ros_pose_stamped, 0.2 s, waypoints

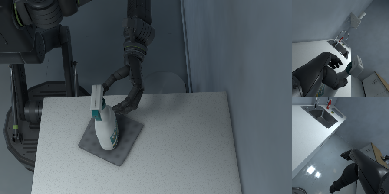R 368 9 355, 0 0 -100, 100 0 0, 96, tips 15 -12 123, 21 106 124, 4 106 125, -13 107 122, -28 104 102. L 354 434 219, 63 -75 -20, -77 -64 -2, 46, tips 15 -16 124, 21 -77 125, 4 -77 126, -13 -78 121, -28 -80 109. Camera 785 542 1031, -47 -1 -88, 2 100 -3
right_pose: {position: {x: 0.3681, y: 0.0088, z: 0.3546}, orientation: {x: 0.707, y: 0.707, z: 0.000, w: 0.001}}
right_gripper: {position: 0.0960}
right_thumb: {thumb_x: 0.0149, thumb_y: -0.0120, thumb_z: 0.1231}
right_index: {index_x: 0.0211, index_y: 0.1056, index_z: 0.1242}
right_middle: {middle_x: 0.0039, middle_y: 0.1063, middle_z: 0.1253}
right_ring: {ring_x: -0.0126, ring_y: 0.1067, ring_z: 0.1216}
right_little: {little_x: -0.0282, little_y: 0.1043, little_z: 0.1022}
left_pose: {position: {x: 0.3539, y: 0.4342, z: 0.2186}, orientation: {x: 0.700, y: -0.334, z: 0.575, w: 0.262}}
left_gripper: {position: 0.0463}
left_thumb: {thumb_x: 0.0152, thumb_y: -0.0159, thumb_z: 0.1244}
left_index: {index_x: 0.0211, index_y: -0.0773, index_z: 0.1252}
left_middle: {middle_x: 0.0038, middle_y: -0.0772, middle_z: 0.1255}
left_ring: {ring_x: -0.0126, ring_y: -0.0781, ring_z: 0.1215}
left_little: {little_x: -0.0278, little_y: -0.0798, little_z: 0.1090}

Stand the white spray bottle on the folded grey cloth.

right_pose: {position: {x: 0.3678, y: 0.0090, z: 0.3548}, orientation: {x: 0.707, y: 0.707, z: 0.000, w: 0.001}}
left_pose: {position: {x: 0.3277, y: 0.4645, z: 0.2246}, orientation: {x: 0.699, y: -0.335, z: 0.574, w: 0.262}}
left_gripper: {position: 0.0467}
left_thumb: {thumb_x: 0.0153, thumb_y: -0.0160, thumb_z: 0.1244}
left_index: {index_x: 0.0214, index_y: -0.0772, index_z: 0.1250}
left_middle: {middle_x: 0.0038, middle_y: -0.0765, middle_z: 0.1255}
left_ring: {ring_x: -0.0126, ring_y: -0.0786, ring_z: 0.1214}
left_little: {little_x: -0.0279, little_y: -0.0804, little_z: 0.1094}
